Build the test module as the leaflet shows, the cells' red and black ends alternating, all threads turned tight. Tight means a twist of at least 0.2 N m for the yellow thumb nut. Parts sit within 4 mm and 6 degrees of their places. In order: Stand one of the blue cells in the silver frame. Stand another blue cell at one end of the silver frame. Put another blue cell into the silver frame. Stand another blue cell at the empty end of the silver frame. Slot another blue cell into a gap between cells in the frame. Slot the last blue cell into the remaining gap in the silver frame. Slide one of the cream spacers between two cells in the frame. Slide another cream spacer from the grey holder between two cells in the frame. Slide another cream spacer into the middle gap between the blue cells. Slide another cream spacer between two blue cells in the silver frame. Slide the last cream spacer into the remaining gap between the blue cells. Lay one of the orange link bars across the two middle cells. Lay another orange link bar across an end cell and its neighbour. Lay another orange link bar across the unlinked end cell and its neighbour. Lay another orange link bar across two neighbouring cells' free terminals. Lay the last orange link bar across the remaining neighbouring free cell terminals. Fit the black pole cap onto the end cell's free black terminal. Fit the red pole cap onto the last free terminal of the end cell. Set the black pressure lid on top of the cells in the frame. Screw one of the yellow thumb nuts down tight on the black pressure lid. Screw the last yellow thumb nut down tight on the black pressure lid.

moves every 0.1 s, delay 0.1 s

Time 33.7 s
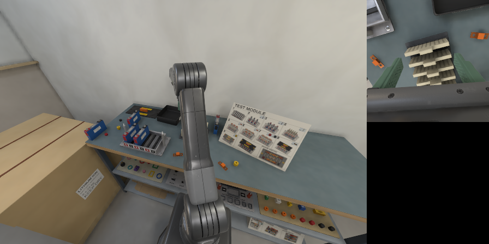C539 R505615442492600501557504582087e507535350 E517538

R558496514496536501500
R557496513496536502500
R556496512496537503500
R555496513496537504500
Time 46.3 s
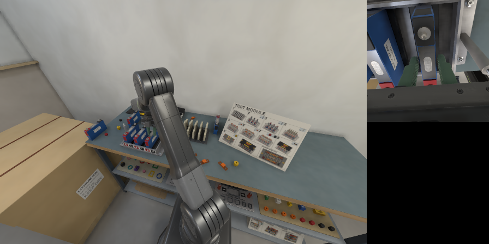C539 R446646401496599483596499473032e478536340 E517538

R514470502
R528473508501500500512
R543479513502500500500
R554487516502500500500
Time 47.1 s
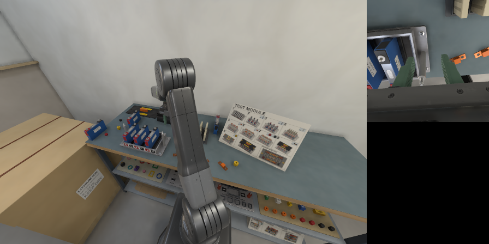C539 R482633414496599488596500472044e496530340 E517538

R559501518502500499500
R558502518502500499500
R558503518503500499500
R558504517503500498500
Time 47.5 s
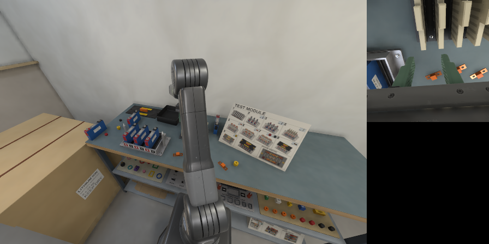C539 R507635422497600491596501472044e506532345 E517538

R558504517503500498500
R558504517
R559505518502501499500
R558506518503501499500
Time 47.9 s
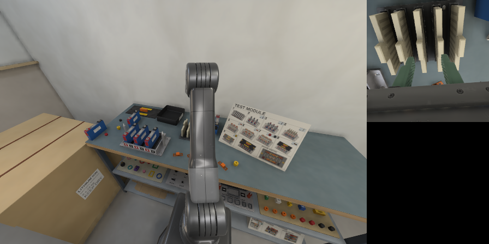C539 R532637431498600494596500472044e517536352 E517538

R557506517503500499500
R557506517503500499500
R555507517503500499500
R547506514
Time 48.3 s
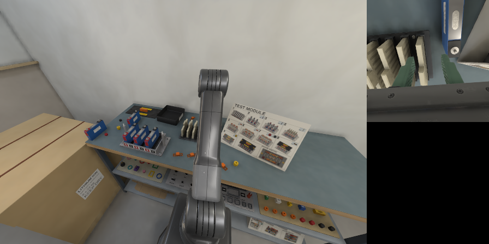C539 R557640439499600498596500472044e529544359 E517538

R534504510501500499500
R520502506501500499500
R508500502
hold
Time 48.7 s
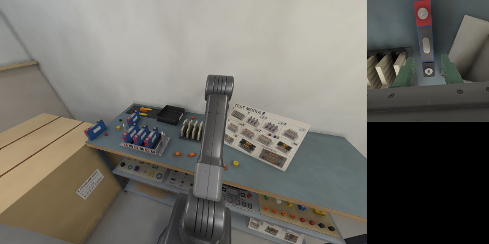C539 R567642442500600499596500472044e534548363 E517538

hold
hold
hold
R498499499
hold
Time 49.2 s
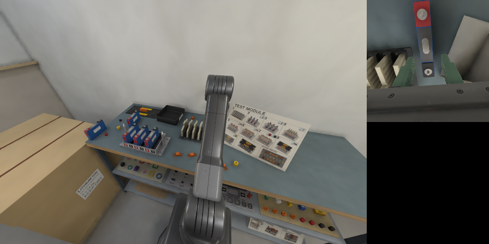C539 R567642442500600500596500472044e533548362 E517538

hold
hold
R501505505
R502512510
R501521509
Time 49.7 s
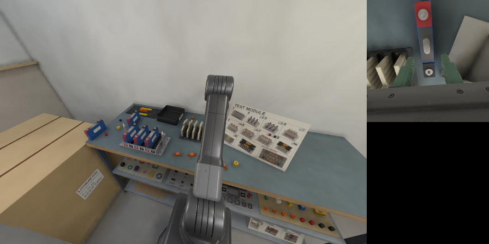C539 R567643444500600500596500472044e534551365 E517538

R500527505
R500525501
R500518499501500500500
R500509498
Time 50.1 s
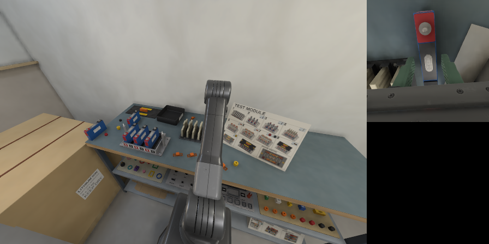C539 R567654446500600499596500472044e535556368 E517538

hold
hold
hold
R500499499500500500468
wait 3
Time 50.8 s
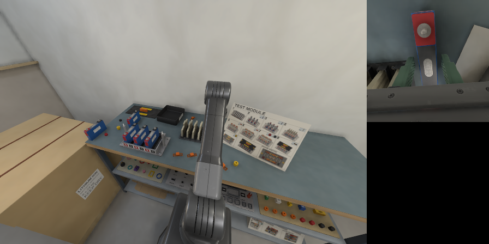C539 R567655446500600500596500472044e535556369 E517538

hold
hold
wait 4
R499486499
R499471499
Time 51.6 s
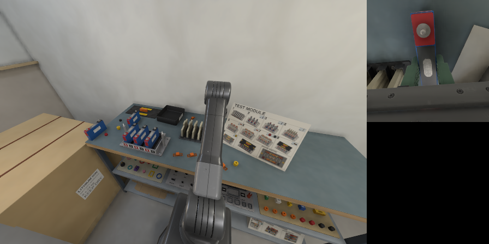C539 R567655446500600500596500472026e534555368 E517538

R496452498
R490440495
R478439490
R466446485
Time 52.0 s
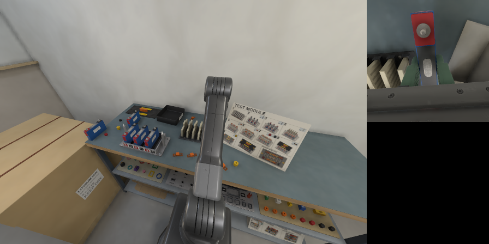C539 R564635444500600500596500472026e531545360 E517538

R456456482
R451463479
R447469477
R445473476
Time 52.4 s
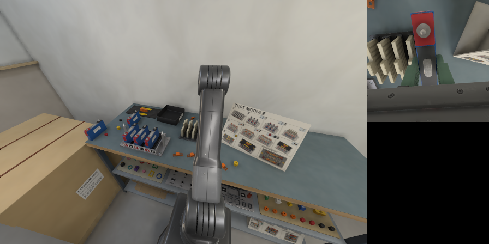C539 R545618436500600500596500472026e521533348 E517538

R444478476
R443482476
R442485475
R442487475
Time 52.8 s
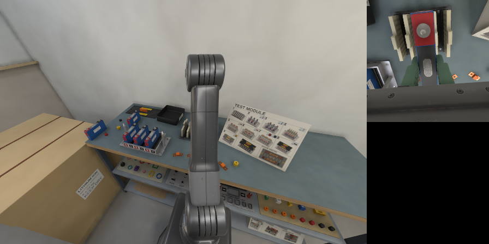C539 R520610426500600500596500472026e511525335 E517538

R442490475
R442492475
R442495474
R442497474
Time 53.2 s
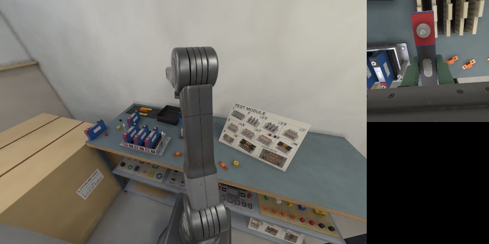C539 R495607415500600500596500472026e503521326 E517538

R442500475
R442504475
R444510476
R448516477
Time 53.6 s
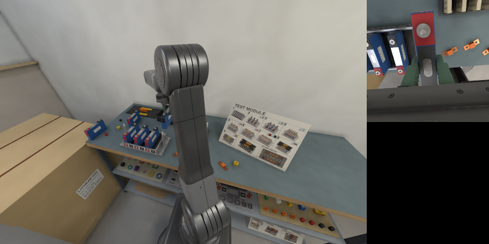C539 R470609405500600500596500472026e495520321 E517538

R463525483
R479534490
R492541496
R498542499
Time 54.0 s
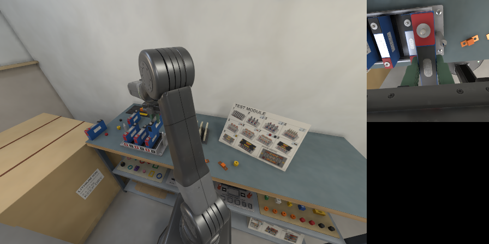C539 R456623399500600500596500472026e489523324 E517538

R501539499
R502532499
R502517498
R501503498
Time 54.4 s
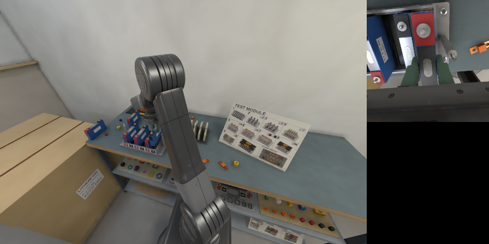C539 R456640399500600500596500472026e485527329 E517538

hold
hold
hold
hold
R502497499
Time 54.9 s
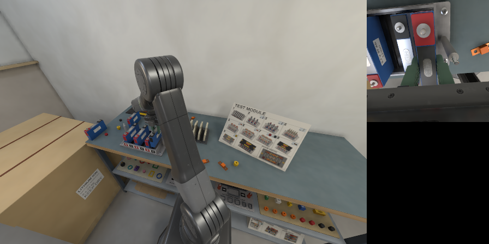C539 R455640399500600500596500472026e485527329 E517538

hold
hold
hold
R501500498
R502504497500499500500
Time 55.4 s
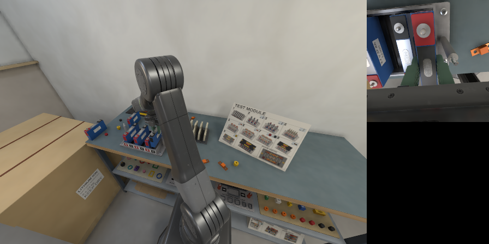C539 R456640399500600500596500472026e485527329 E517538

R501506498
R501506499
R501507499
R501508498
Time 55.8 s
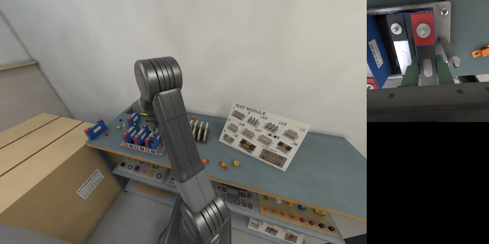C539 R456644399500600500596500473026e484529331 E517538

R501511498
R501513498
R501512498
R501508498
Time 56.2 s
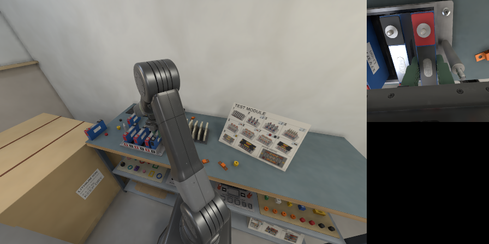C539 R456651398500600500596500473027e482531334 E517538

R501503498
hold
hold
R501497499500500500500
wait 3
R501499499500500500510
R501499499500500500506
hold
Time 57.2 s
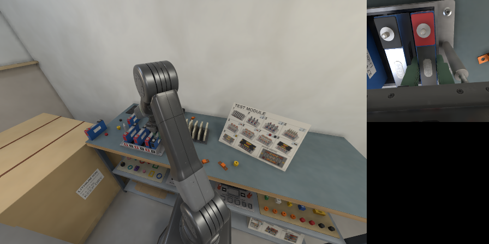C539 R456652399500600500596500473026e481531334 E517538

hold
hold
hold
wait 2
R500495499
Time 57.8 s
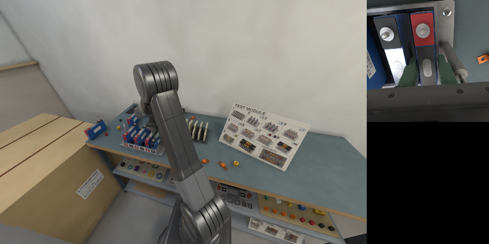C539 R456652399500600500596500473032e481531334 E517538

R500485499
R501474498
R501464498
R502459497
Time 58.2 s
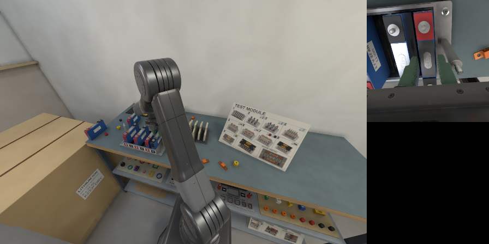C539 R456642398500600500596500473032e484528330 E517538

R503456494
R506459487
R511471475
R515485466
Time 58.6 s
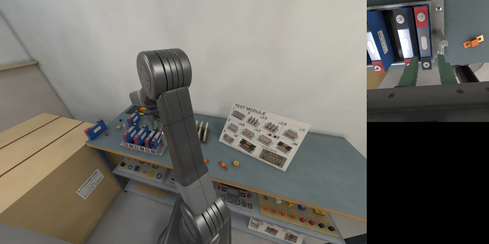C539 R458626393500600500596500473032e491521319 E517538

R517497460
R517505461
R514508470
R509506482
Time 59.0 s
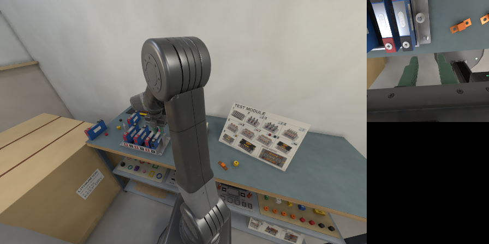C539 R465627378500600500596500473032e498516309 E517538

R504503492
hold
hold
hold
hold
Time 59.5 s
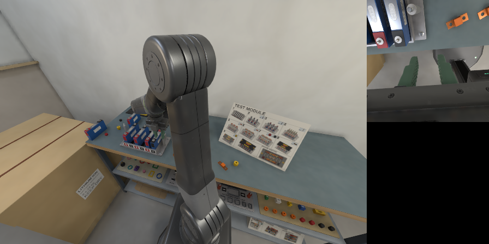C539 R466628376500600500596500473032e498515307 E517538

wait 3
B500501500
B500507500
R501500500 B500517500
B500527500
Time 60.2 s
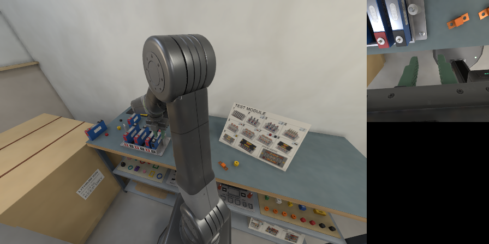C539 R465628376500600500596500473032e497516308 E517538

B500536500
B500545501
B500552501
B500557500
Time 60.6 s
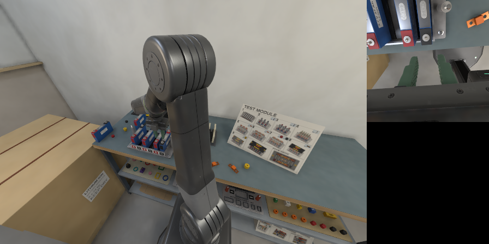C539 R466628376500600500596500473032e498516308 E517538

B500562500
B500566501
B500568501
B500568500
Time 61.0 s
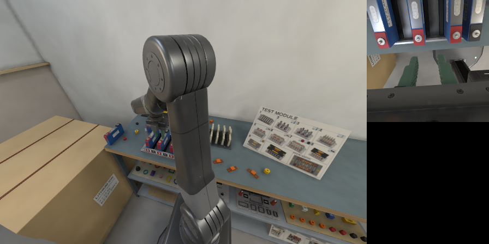C539 R466628376500600500596500473032e498516308 E517538

B500567500
B500564501
B500560501
B500555500
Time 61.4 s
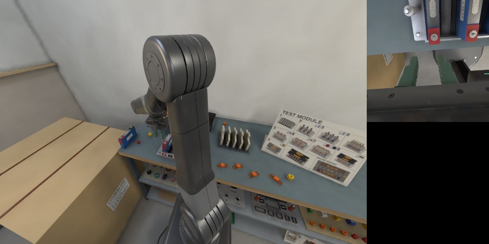C539 R466628376500600500596500473032e499516307 E517538

B500549500
B500542500
B500533500
B500523500
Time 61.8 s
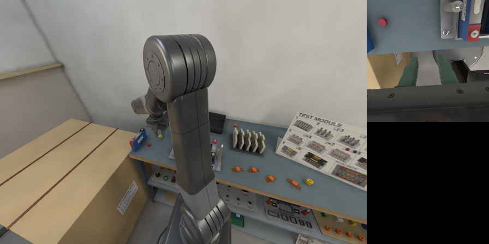C539 R466628376500600500596500473032e499515307 E517538

B500514500
hold
hold
hold
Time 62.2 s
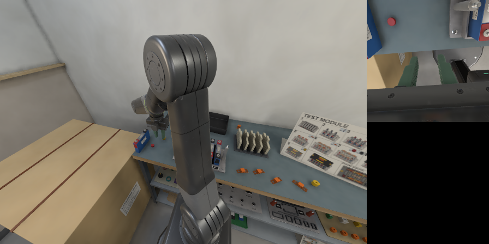C539 R466628376500600500596500473032e499515307 E517538

hold
hold
hold
hold
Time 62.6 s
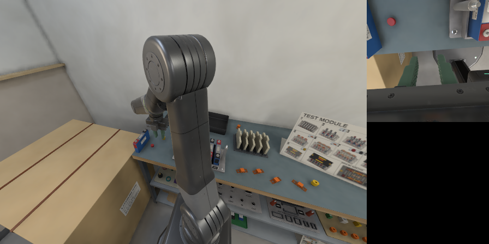C539 R466628376500600500596500473032e498516308 E517538

hold
E488500
E462500
E431500
E410500
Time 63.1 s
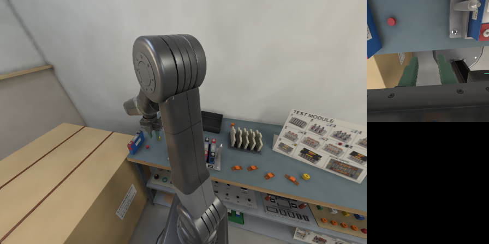C539 R447628370500600500599500485032e488516307 E510538

E408500
E427500
hold
hold
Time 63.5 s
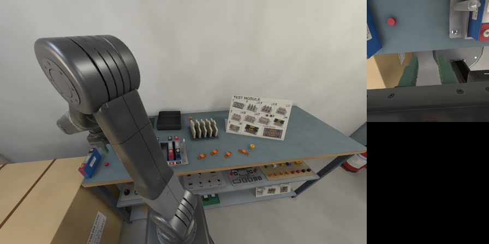C539 R403628344500600500598500519032e463516298 E490538

hold
hold
hold
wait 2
R500497510500500500540
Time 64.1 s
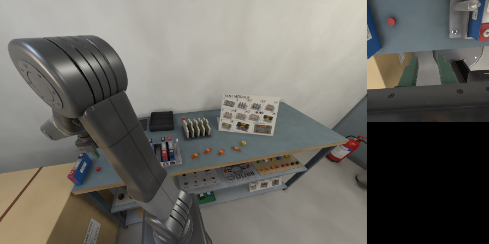C539 R401628342500600500598500521032e461516297 E489538

R499495522500499500540
R499500538500499500540
R498507550500499500540
R497512556500499500532
